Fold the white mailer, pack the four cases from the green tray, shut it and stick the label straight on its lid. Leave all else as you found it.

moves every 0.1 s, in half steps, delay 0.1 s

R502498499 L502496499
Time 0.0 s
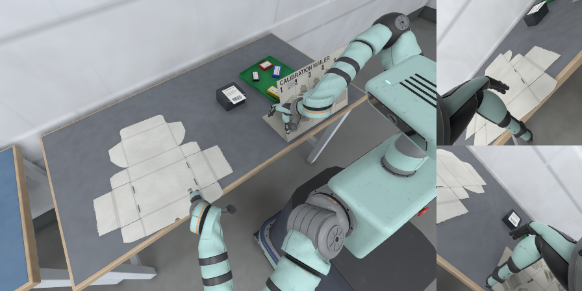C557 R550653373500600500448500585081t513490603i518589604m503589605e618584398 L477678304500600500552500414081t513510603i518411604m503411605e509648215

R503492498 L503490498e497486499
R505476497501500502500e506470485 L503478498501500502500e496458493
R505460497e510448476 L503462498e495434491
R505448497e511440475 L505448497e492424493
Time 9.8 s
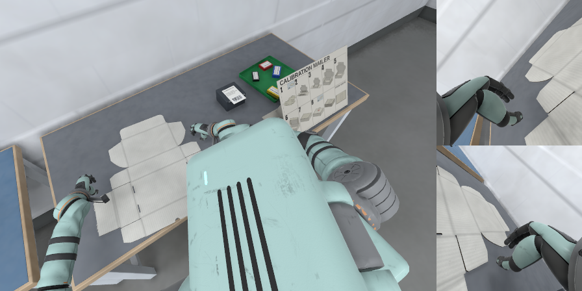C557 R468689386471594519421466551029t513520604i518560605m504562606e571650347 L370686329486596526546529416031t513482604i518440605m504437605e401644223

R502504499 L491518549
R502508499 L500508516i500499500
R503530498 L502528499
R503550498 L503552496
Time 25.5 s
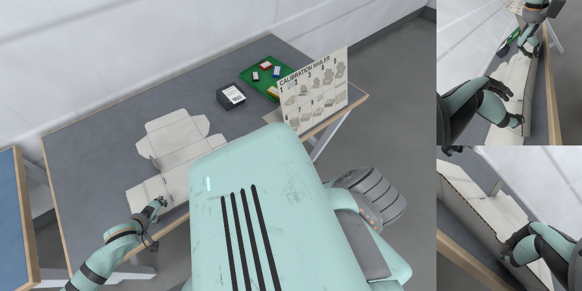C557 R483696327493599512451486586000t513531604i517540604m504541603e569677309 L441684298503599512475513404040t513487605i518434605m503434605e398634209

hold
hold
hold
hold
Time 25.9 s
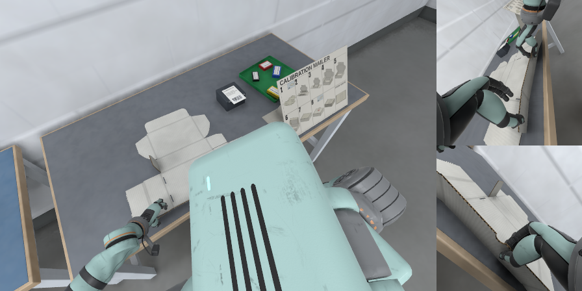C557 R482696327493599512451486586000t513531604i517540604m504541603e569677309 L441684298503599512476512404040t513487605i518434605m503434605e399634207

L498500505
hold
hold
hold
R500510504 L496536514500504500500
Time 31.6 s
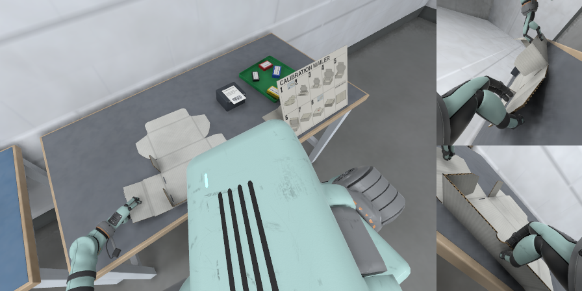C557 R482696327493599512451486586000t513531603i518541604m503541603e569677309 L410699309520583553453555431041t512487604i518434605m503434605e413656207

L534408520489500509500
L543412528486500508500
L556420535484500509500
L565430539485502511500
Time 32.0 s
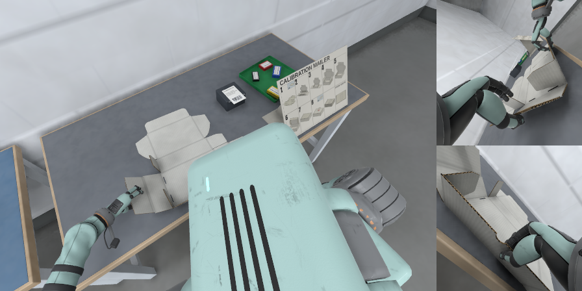C557 R482696327493599512451486586000t513531604i517541604m503541603e569677309 L418681314513589545450545426041t512488604i518434605m503434605e401639207

L574442541486502508500
L576454542490500506500t501498500
L573464540493500504500
L563470536
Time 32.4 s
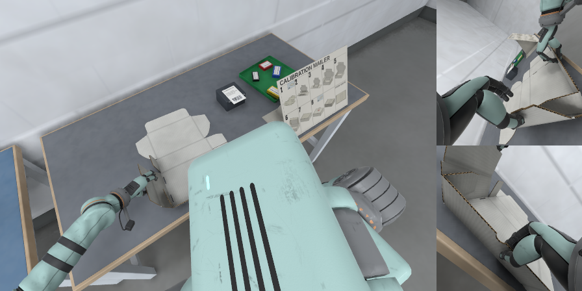C557 R482696327493599512451486586000t513531604i517541604m503541603e569677309 L433670322507593537447535423041t512488604i518434605m503434605e392624220

L539458521
R502508503t502520492i499489495m500496498 L518446508499498498500
R502500503t501507498i500496499m500499500 L518470499496486497500
R500494504t500499500i500501500m500501500 L529504495494474497500
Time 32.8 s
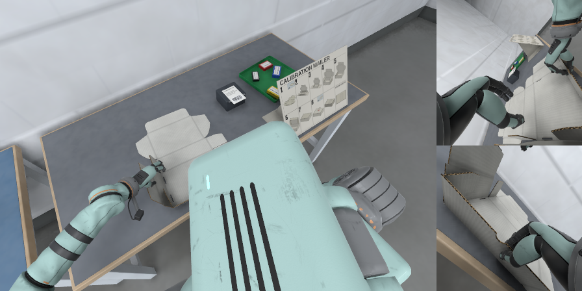C557 R482696327493599512451486586000t513531604i517541604m503541603e569677308 L441661325507593535448534421040t513487604i518434605m503434605e392625228

R502494503t500499500 L536518494494468497500t500501500
R503488501t500499500i500502500m500502500 L537518493494466497500
R508450493500502500500t500499499i500503500m500503500 L539516492494466497500
R510414494t500495499i500508500m500508500e468504472 L538516490494466497500
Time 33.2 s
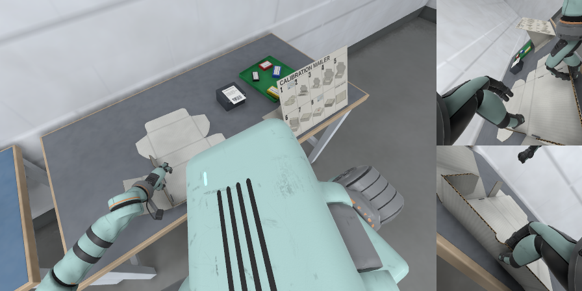C557 R482693328493599512451486586002t513528604i517543604m503542603e568677308 L447666324502595531470530410040t513487604i518434605m503434605e396636229

R516426525506494503500t500489500i500515501m500512501e495494519 L536518491494466497500
R520458560512482505500t500484500i500518501m500515501e538476573 L537520493493466495500
R523488586515472506500t500488501i500516501m500514502e573458606 L538520495493468495500
R523508595516468507500t500494500m500512501e591438614 L538518495492468498500
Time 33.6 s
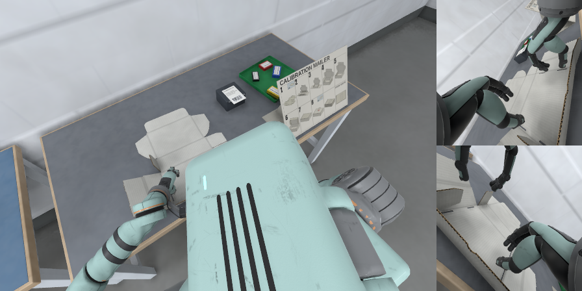C557 R485681336489598517444480581028t513516604i517558605m503556604e569676312 L455670322498596526495526404040t513487604i518434605m503434605e406651234

R524514596516466507500 L537520493492468498500
R523514595517466509500 L536518491492468498500
R523514595517466509500 L538520490492466498500
R523514595514466508500 L536520491494466497500
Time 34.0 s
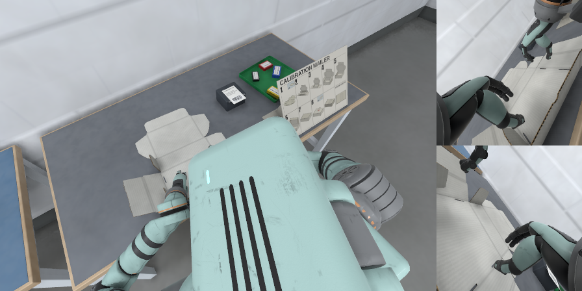C557 R490685360478594526426467558040t513513604i517565605m503565605e592656337 L463675321494598519523520405040t513487604i518434605m503434605e424667240

R521516596514468508500t500500501 L535524492494468497500
R521516596515468510500 L531532494492470498500t500497500i500503500m500503500
R522516597517466509500 L520546498495478498500t500495500i500505500m500505500
R521516596517466509500 L508558502497488499500m500505500e503502494
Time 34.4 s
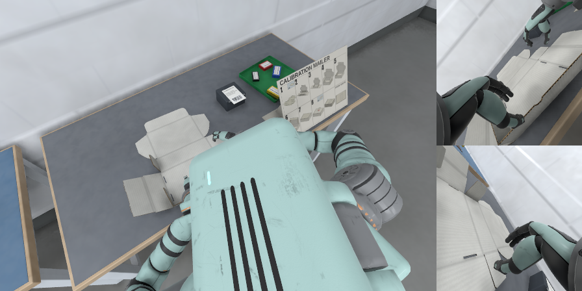C557 R494688379467590529417458537040t513513605i517565605m503565605e598645343 L470682319493599513542515411038t513486604i518435605m503436605e438674241

R520520594516468507500 L498562505t500496500i500505500m500505500e479492496
R517528587515470506500 L495558507500498500500t500496500i500505500m500505500e476490498
R508546555509480504500 L496534505t500496500i500505500m500505500
R498558522504490503500 L498510501t499496500i500505500m500505500
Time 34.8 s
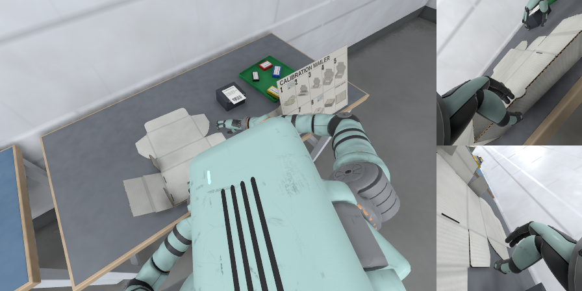C557 R498694399456585530414451512040t513513605i517565605m503565605e595634351 L470695321493599512546514412027t513481604i518442605m503442605e437673240

R497540502 L499498498t499496500i500505500m500505500
R498512497 Lt500496500i500505500m500506500
Lt500496500i500505500m500506500
Lt500496500i500505500m500506500
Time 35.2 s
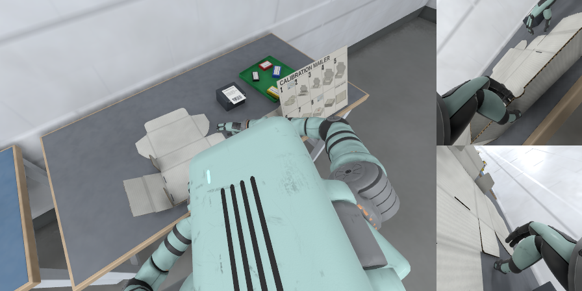C557 R497702400455584529414450510040t513513605i517565605m503565605e589638351 L469695322493599512546514412016t513477605i518447605m503448606e436673240

Lt500495500i500506500m500506500
Lt500495500i500506500m500506500
L500496496t500495500i500506500m500506500
R496496497 L499496494t500499499i500503499m500501499
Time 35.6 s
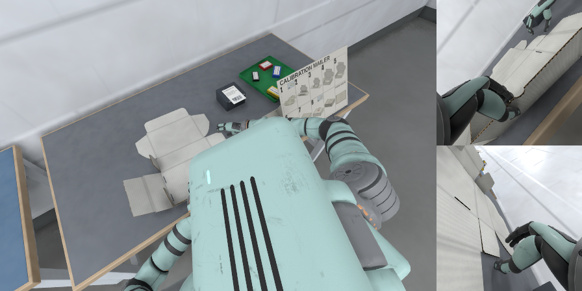C557 R497702400455584529414450510040t513513605i517565605m503565605e589638351 L469695322493599512546514412005t513472605i518454606m503455606e436673240

Lt501493497i499505497m500502498
Lt502483493i499510494m501505496
R501496497 Lt503474487i498515491m501508495
Lt503475488
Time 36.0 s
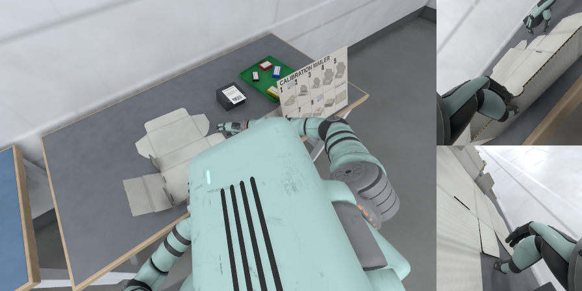C557 R497702400455584529414450510040t513513605i517565605m503565605e589638351 L469695321493599512546514412000t513469603i518458604m504457604e436673240

L500486500i498514493m500508496
L497464504
L496450505
L496446505i499515492
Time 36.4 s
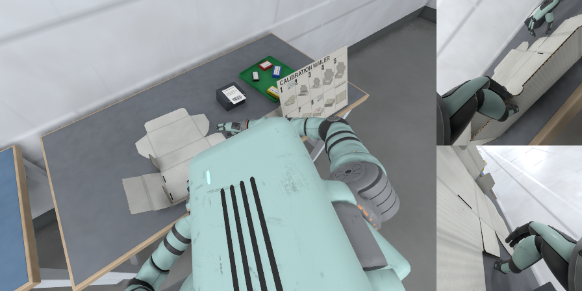C557 R497702400455584529414450510040t513513605i517565605m503565605e589638351 L469690322493599512546514412000t513468603i517458604m504457604e437673240

R484496493 L497458504e510500517
R457498485 L500478500
R452498483 L500512496
R474496490 L501552490
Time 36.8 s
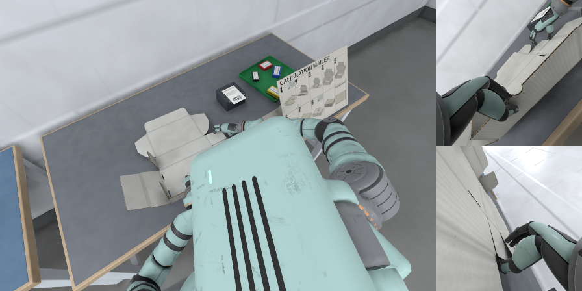C557 R491702398455584529414450510040t513513605i517565605m503565605e586640351 L469684323493599512546514412000t513467603i517458604m504457604e439673243

L503566489
R500496496501498502500 L504554491e479494487
R492484493501494493500t500501499 L503534494
R476464486498488480500
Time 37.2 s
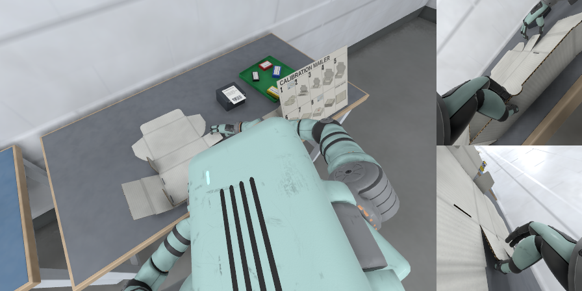C557 R489702397455584529413451509040t512512605i517565605m503565605e584640351 L469696321492599513546515412000t513468603i516458604m504458604e436673240

R461454480498484471500 L499512498
R449456474498484467500t502502500
R439464470499484466500t502502500
R435474465501486465500
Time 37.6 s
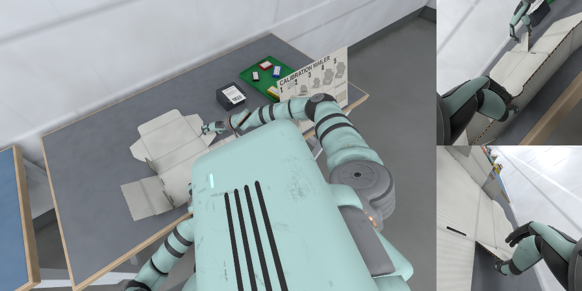C557 R481694392470592524405469499040t512512604i517565605m503565605e574621361 L470696321493599513546515412000t513469603i516459603m504459603e435673239

R434488464501488465500
R432506465502490467500t501502500
R436522467503494473500
R446534473503498480500 L497508499
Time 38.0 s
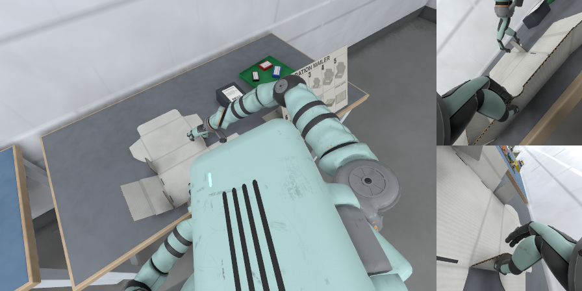C557 R467694385490597523401492490040t513512604i517565605m503565605e546603361 L470696321493599513546515412000t513469603i516459603m504459603e436673239

R461540479502500487500
R472538483
R482528489t500502501
R493512495
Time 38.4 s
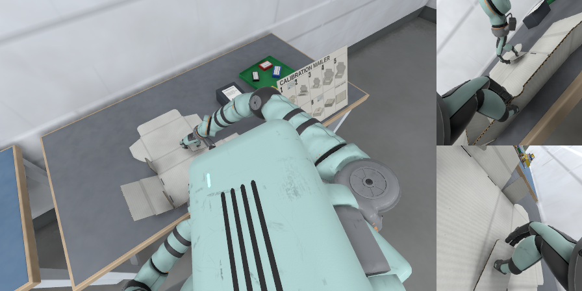C557 R459702381498597524401500490040t513513604i517565605m503566605e529606354 L470696321493599513546515412000t513469603i516459603m504459603e436673240

R503480498498500501500
R511438499492500502500t500501500
R520412495488500502500
R528406489486502503500t500499500
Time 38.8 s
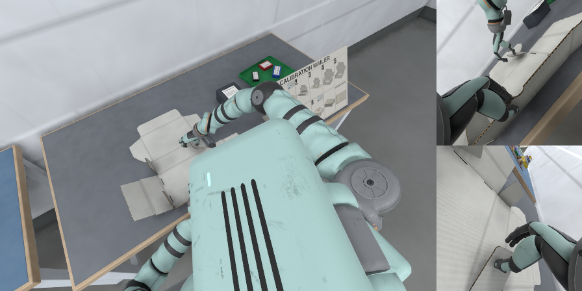C557 R460695380496598520401498490038t513514605i517565605m503566605e530602354 L469696321493599513546515412000t513469603i516459603m504459603e436673239

R542426477486506503500
R563460460488512502500
R576484448490516503500
R581496443491516505500
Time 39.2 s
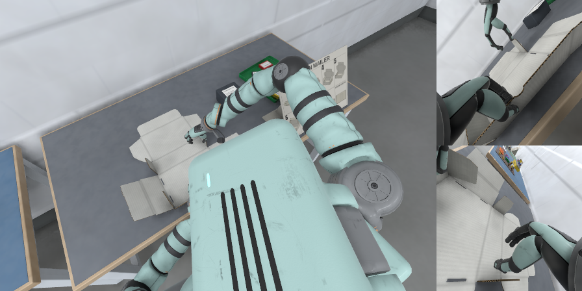C557 R471682373495599512400495497039t513514605i517565605m503566605e543587359 L470696321493599513546515412000t513469603i516459603m504459603e436673239

R581502443493516504500e613526522
R581504443493516504500e603530511
R581502443493516504500
R581502443493518504500
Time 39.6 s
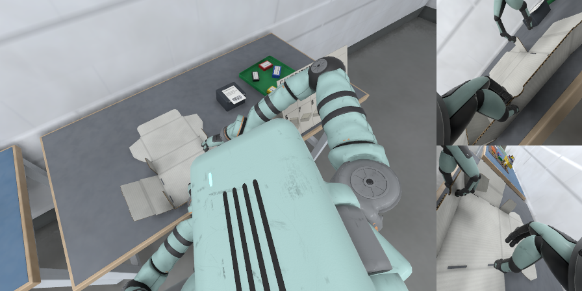C557 R489683361492599509401491510039t513514605i517565605m503566605e567592363 L470696321493599513546515412000t513469603i516459603m504459603e435673239

R581502443493518504500
R579504444493516504500
R579504444495516503500e581524477
R578504443495518503500e578522472
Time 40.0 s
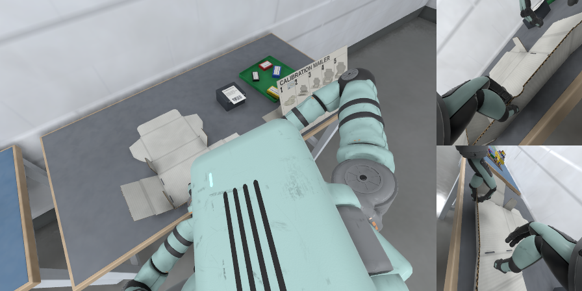C557 R507684348490599505403489523039t513514605i517565605m503566605e589599361 L470696321493599513546515412000t513469603i516459603m504459603e435673239

R560502455495514503500e562516475 Lt502475488m500506497
R528500480
hold
hold
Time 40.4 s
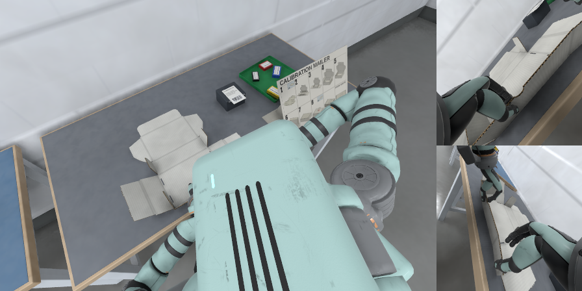C557 R517684341488599504406488531039t513514605i517565605m503566605e601603356 L470696321493599513546515412000t513469603i516459603m503459603e435673239

hold
hold
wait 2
R497500499
hold
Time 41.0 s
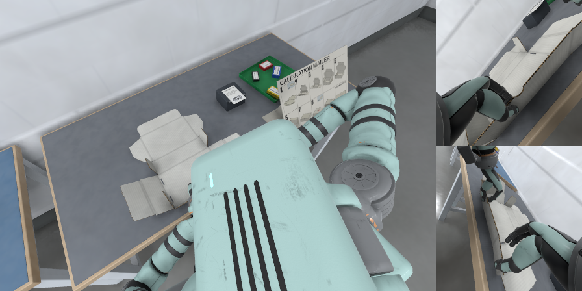C557 R517684341489599504406488531039t513514605i517565605m503566605e601602356 L470696321493599513546515412000t513469603i516459603m503459603e435673239

hold
hold
R488532516500490500500
R477562533500482500500
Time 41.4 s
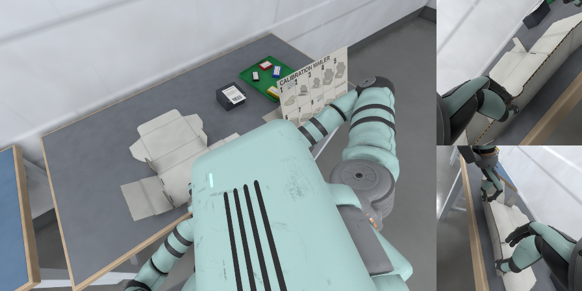C557 R517686342488599504405488530039t513514605i517565605m503566605e601603356 L470696321493599513546515412000t513469603i516459603m503459603e435673239

R468548545499480498500
R463518548500480496500
R454494544500476496500 L497508499499500498500
R446476535499470494500t499499499
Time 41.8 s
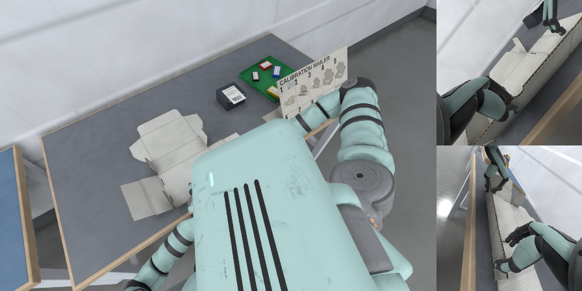C557 R510694351490599501402490514040t513513605i517565605m503566605e592606360 L470696321493599513546515412000t513469603i516459603m503459603e435673239

R440472520501466493500t499500499
R434476505502466492500
R434484489502466492500
R437488473502464492500t499502500
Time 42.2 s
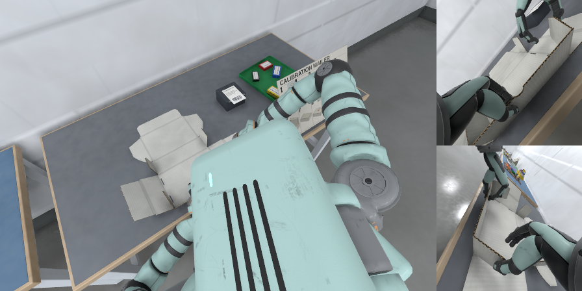C557 R497690355495600500401495489042t513511604i517565605m503566605e572594363 L470696321493599513546515412000t513469603i516459603m503459603e435673239

R443496456501464493500t499503500
R451504445501468493500
R465510437501478497500 Lt501475488
R478514437500488500500t500503500
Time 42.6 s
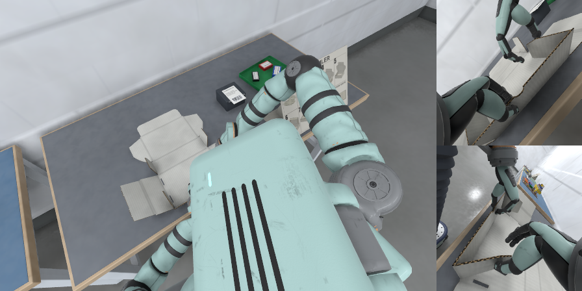C557 R485690345500600500407500464041t512512604i517565605m503566605e551588361 L470696321493599513546514412000t513469603i516459603m503459603e435673239

R490516446
R499514457 L497508499
R501506477500500500500t501502500
R502494492t502501500
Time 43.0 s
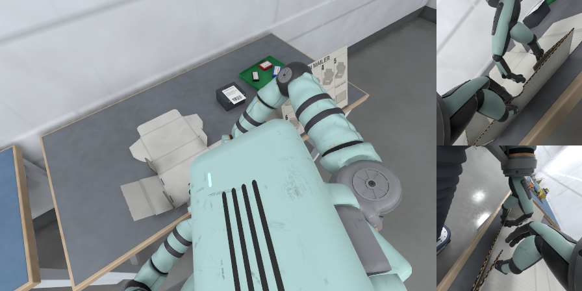C557 R483694334500600500408500461039t511514604i517565605m503566605e546593361 L470696321493599513546514412000t513469603i516459603m503459603e435673239

R511456503
R524422514499502503500
R545432539501508511500
R563464563501514518500t500499500
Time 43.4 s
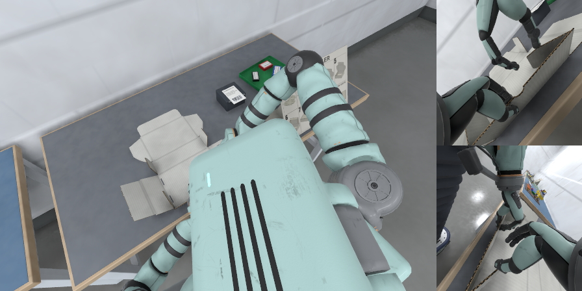C557 R487683337498600500407498462038t513514604i517565605m503566605e550585361 L470696321493599513546514412000t513469603i516459603m503459603e435673239

R572488576499516523500
R575500582499516523500
R575506582500518525500
R574506580500518525500t500499500
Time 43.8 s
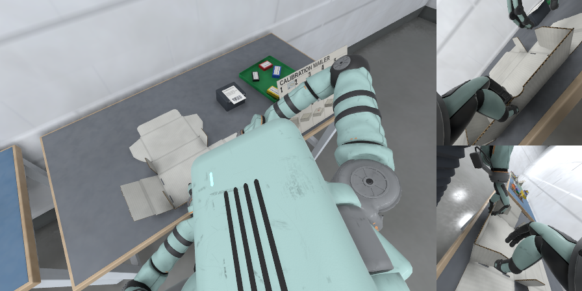C557 R504681355478598502405479475039t513514604i517565605m503566605e588593361 L470696321493599513546514412000t513469603i516459603m503459603e435673239

R576506583502518524500e616562458
R575508582502518524500
R574510580502518524500
R570516576502516524500
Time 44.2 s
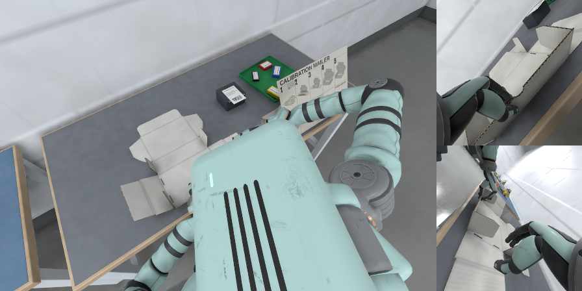C557 R519682371464593506407465486040t513513604i517565605m503566605e605603354 L470696321493599513546514412000t513469603i516459603m503459603e435673239

R552540556500512525500
R533564534499508523500
R518578515500504521500
R507576505500502516500
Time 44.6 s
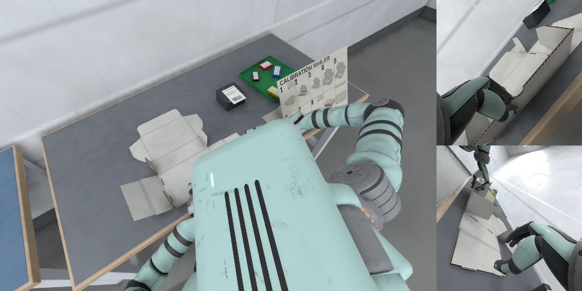C557 R529693382449585509414449492040t513513604i517565605m503566605e612616348 L470696321493599513546514412000t513469603i516459603m503459603e435673239

R503546501500502509500
R499514498
R496500497
hold
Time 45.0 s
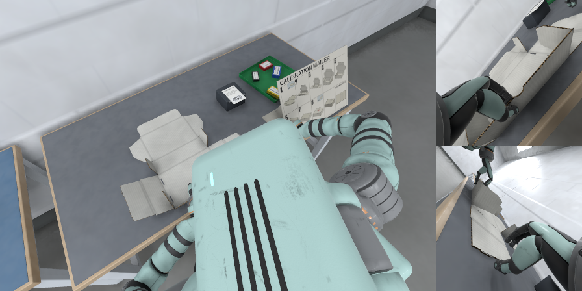C557 R529701382444582509417444493040t513513604i517565605m503566605e610627346 L470696321493599513546514412000t513469603i516459603m503459603e435673239

hold
hold
L497482502
L493458504
L494442506m501507496e512500516
